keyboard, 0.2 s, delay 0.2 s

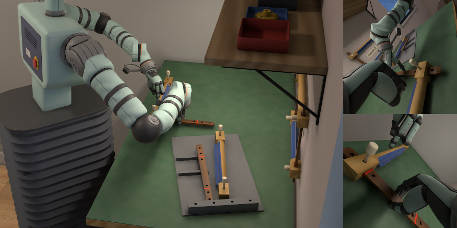R 25 1063 1664, -1 100 0, 18 0 98, 17, tips 12 24 104, 20 54 105, 6 54 105. L -62 1013 1748, 16 97 -21, -59 26 76, 0, tips 18 -37 68, 14 -40 105, 5 -37 63. Base. Camera 1084, 0 53 85, 100 1 0

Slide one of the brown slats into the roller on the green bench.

R> e1 x15
